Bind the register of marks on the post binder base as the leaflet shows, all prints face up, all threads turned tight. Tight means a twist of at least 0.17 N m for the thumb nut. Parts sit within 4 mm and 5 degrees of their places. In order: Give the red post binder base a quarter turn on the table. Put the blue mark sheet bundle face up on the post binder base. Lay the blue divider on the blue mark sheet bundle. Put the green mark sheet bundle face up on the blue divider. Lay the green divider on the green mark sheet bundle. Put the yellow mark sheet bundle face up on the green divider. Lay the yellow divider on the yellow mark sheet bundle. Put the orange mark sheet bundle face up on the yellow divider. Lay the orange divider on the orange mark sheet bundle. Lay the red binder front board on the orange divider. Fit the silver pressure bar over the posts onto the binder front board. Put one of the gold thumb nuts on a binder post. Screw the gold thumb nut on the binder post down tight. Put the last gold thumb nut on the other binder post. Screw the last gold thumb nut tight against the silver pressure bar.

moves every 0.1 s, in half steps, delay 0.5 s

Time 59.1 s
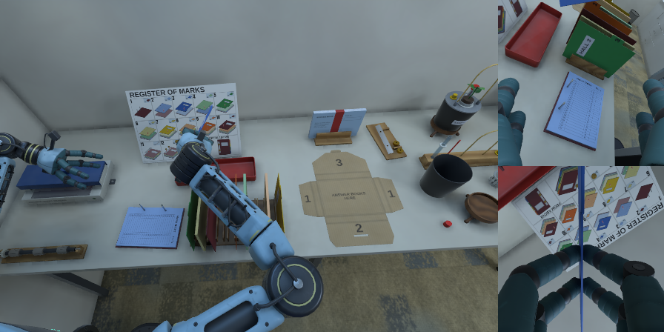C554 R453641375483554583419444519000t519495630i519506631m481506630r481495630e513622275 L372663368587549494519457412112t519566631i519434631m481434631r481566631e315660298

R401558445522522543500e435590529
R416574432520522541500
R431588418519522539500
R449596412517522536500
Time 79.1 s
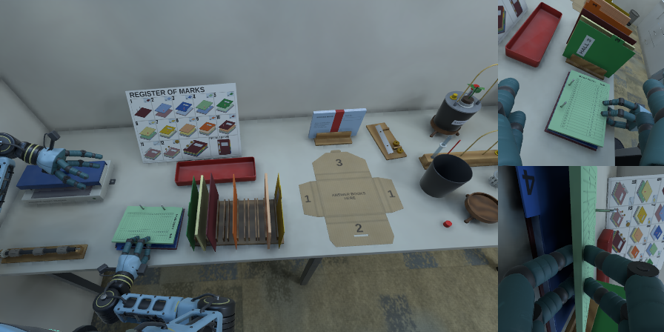C554 R404713329505538592502408538001t518490631i519507630m481507630r481490631e476676266 L372663368587549494519457412112t519566631i519434631m481434631r481566631e315660298

Rt500516492i500477486m500477486r500526485
Rt500499500i500499500m500499500r500499500
R500496498t500498500i500502500m500502500r500498500
Rt500497500i500504500m500504500r500497500
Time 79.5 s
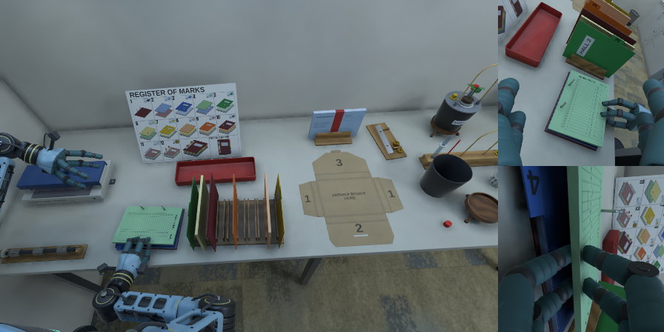C554 R404713329505540591502408540001t518490631i519507629m481507629r481490631e476676266 L372663368587549494519457412112t519566631i519434631m481434631r481566631e315660298

R500494498t500496499i500507500m500507500r500495499
R500494498t500496499i500509501m500509501
R500494488t500496499i500506501m500506501r500496498
R500496469
R500484453506500499500i500501501m500501501
R499462445515500499500t500503499i500497499m500497499r500505498
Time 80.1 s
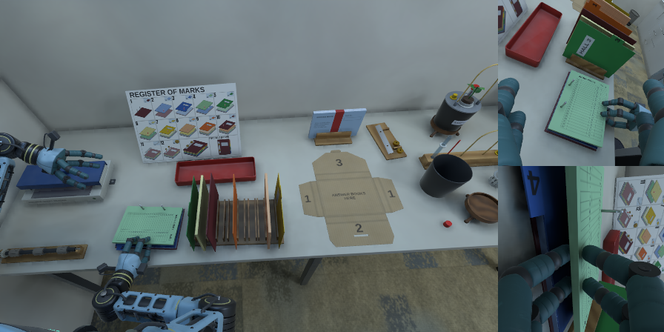C554 R404713329505541591502409541008t518486632i519510630m481510630r481486632e476676266 L372663368587549494519457412112t519566631i519434631m481434631r481566631e315660298

R499432455523498499500t500506499i500492498m500493498r500510498e508498493
R501400476531498496500t500507499i500491497m500491497r500511498e511492508
R507382508532494492500t500500501i500503501m500503501r500499502e517482526
R514378540528490485500r500495502e527472538
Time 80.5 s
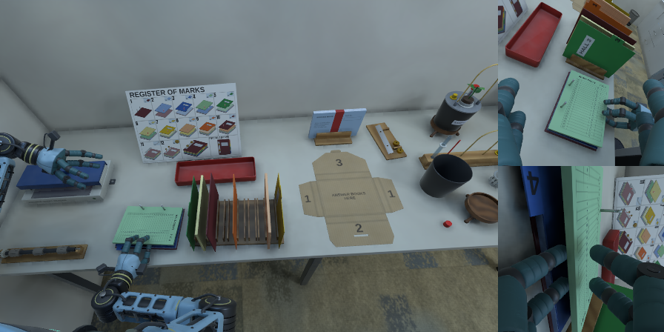C554 R404712326505541591502409541019t518481631i519516630m481516630r481481631e476677265 L372663368587549494519457412112t519566631i519434631m481434631r481566631e315660298

R521388568519486479500e537460549
R526398589509484475500e544450554
R531406605503482474500e547442557
R533412609499482473500e548434555
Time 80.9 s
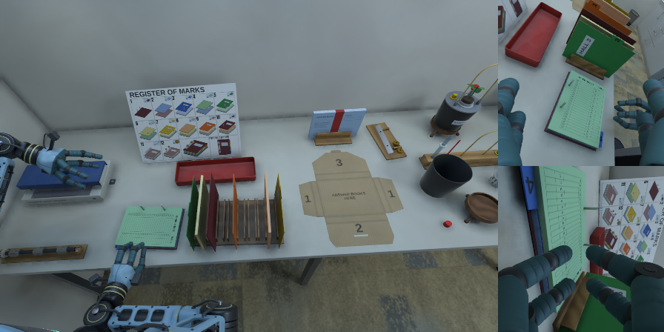C554 R404700320504529596501404529007t518487630i519510629m481510629r481489629e478676265 L372663368587549494519457412112t519566631i519434631m481434631r481566631e315660298

R532414611497480473500e546430553
R532414611496480471500e543426550
R534416609494478470500e542420545
R538416604490476469500e543414540
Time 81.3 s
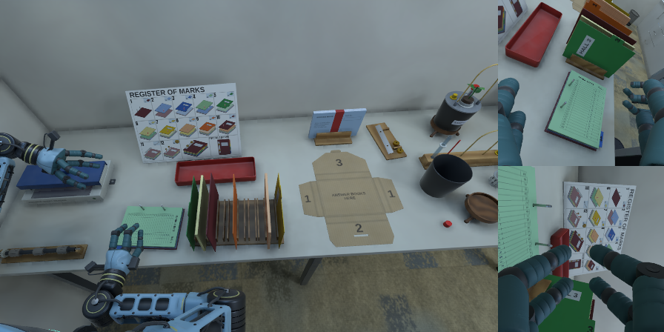C554 R407683332499520598488403520017t518484631i519516631m481517631r481484631e485669273 L372663368587549494519457412112t519566631i519434631m481434631r481566631e315660298

R539424590486474469500e545412530
R539438567480472467500
R539456539476472470500
R536472514471472472500
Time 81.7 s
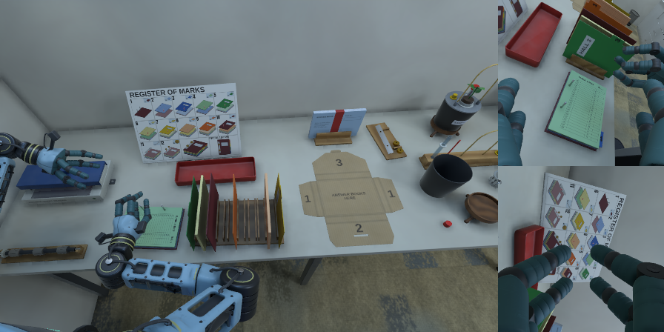C554 R412669350492522597471406519017t518483631i519517631m481517631r481483631e492657282 L372663368587549494519457412112t519566631i519434631m481434631r481566631e315660298

R534484495469474473500
R532494484466474475500
R531500480464474474500
R531500478464474474500
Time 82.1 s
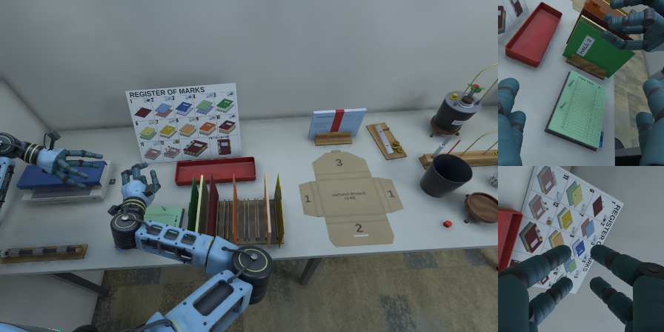C554 R417658365483532593451415521017t518483631i519517631m481517631r481483631e499643286 L372663368587549494519457412112t519566631i519434631m481434631r481566631e315660298

R531502478463474474500
R532502476464474474500
R530502476464474474500
R529500477464474474500
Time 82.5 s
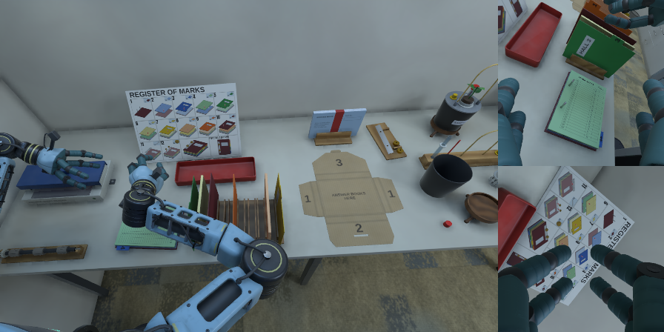C554 R423656365476551583435428526017t518483631i519517631m481517631r481483631e505633284 L372663368587549494519457412112t519566631i519434631m481434631r481566631e315660298

R529500477464474474500
R529500479464474474500
R527502477464474474500
R527502477465474472500
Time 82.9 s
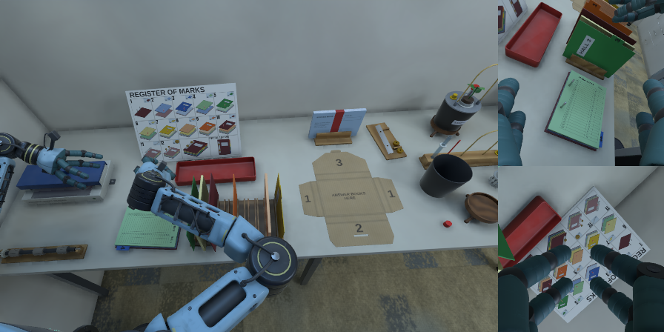C554 R428657361475569567422444528017t518483631i519517631m481517631r481483631e507627283 L372663368587549494519457412112t519566631i519434631m481434631r481566631e315660298

R529502477465474472500
R529502479465474472500
R529504479464474474500
R527504479464474474500
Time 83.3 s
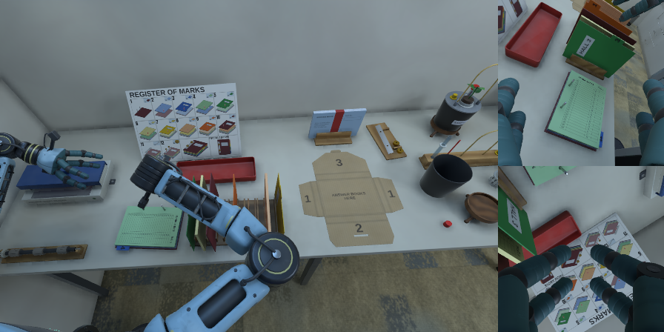C554 R433658357478584549411462525017t518483631i519517631m481517631r481483631e506623285 L372663368587549494519457412112t519566631i519434631m481434631r481566631e315660298

R529508477465474472500
R527512477465474472500
R524534481470478475500
R517566485479484483500e483514515
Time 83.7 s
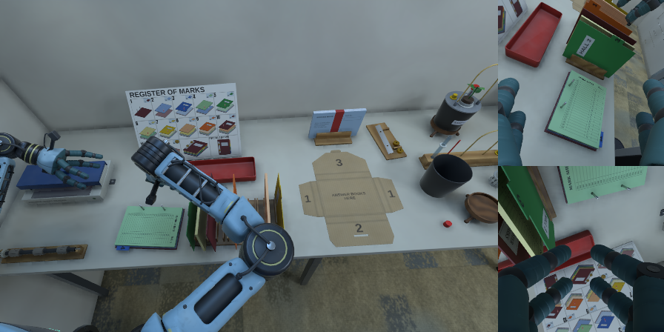C554 R438659354486595529403480516017t518483631i519517631m481517631r481483631e503620289 L372663368587549494519457412112t519566631i519434631m481434631r481566631e315660298

R510574490488492489500e488518510
R506554493
R501526496
R500508498500500500500
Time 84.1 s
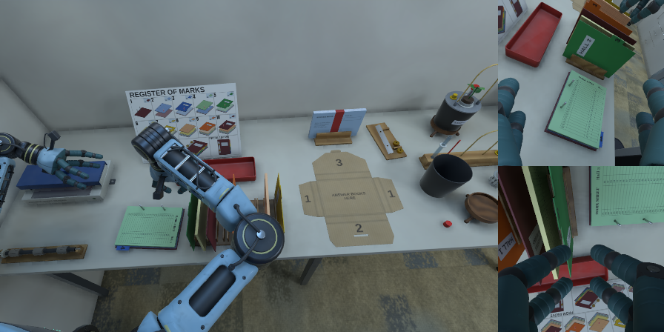C554 R443660350498600508400497504017t518483631i519517631m481517631r481483631e498619294 L372663368587549494519457412112t519566631i519434631m481434631r481566631e315660298

hold
hold
R511520498500500508500
R521542496501500516500
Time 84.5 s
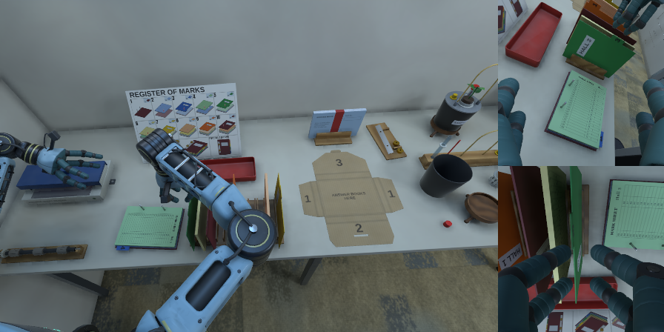C554 R445670349504600500400504498017t518483631i519517631m481517631r481483631e497621294 L372663368587549494519457412112t519566631i519434631m481434631r481566631e315660298

R523558497501500516500
R517558497
R507552497
R500544498
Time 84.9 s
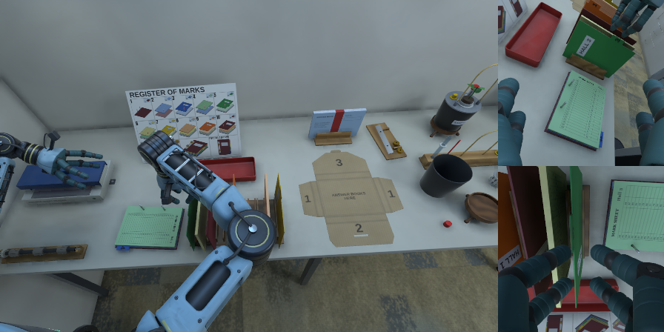C554 R445671349503600500400503498017t518483631i519517631m481517631r481483631e498622294 L372663368587549494519457412112t519566631i519434631m481434631r481566631e315660298

R498528498
R498514498
hold
Rt500504500i500495500m500496500r500504500
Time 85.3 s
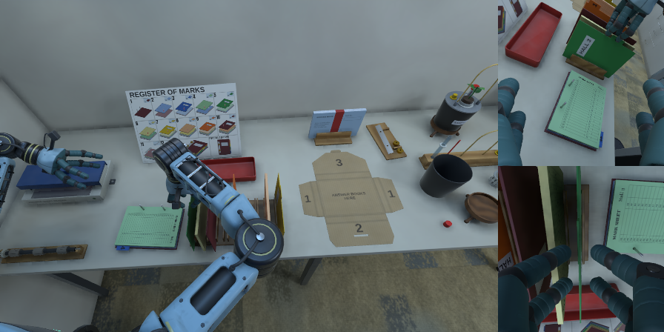C554 R448680349496600500400496498017t518483631i519517631m481517631r481483631e501626291 L372663368587549494519457412112t519566631i519434631m481434631r481566631e315660298

hold
Rt500504500m500496500r500504500
Rt500504500i500495500m500495500r500504500
Rt500504500i500495500r500504500
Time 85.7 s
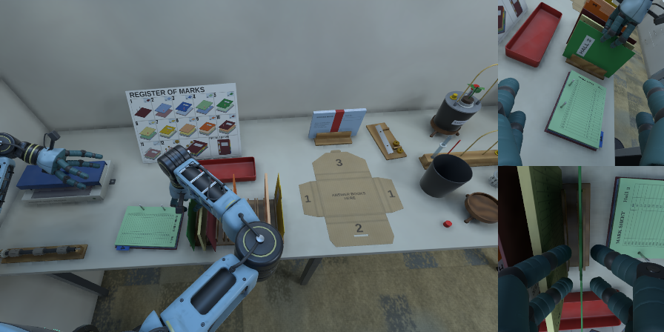C554 R448684349496600500400496498017t518484631i519517631m481517631r481484631e501627290 L371663368587549494519457412112t519566631i519434631m481434631r481566631e315660298

R498498498t500504500m500496500
Rt500505500i500495500m500495500r500504500
Rt500505500i500495500r500504500
Rt500499500i500501500m500495500
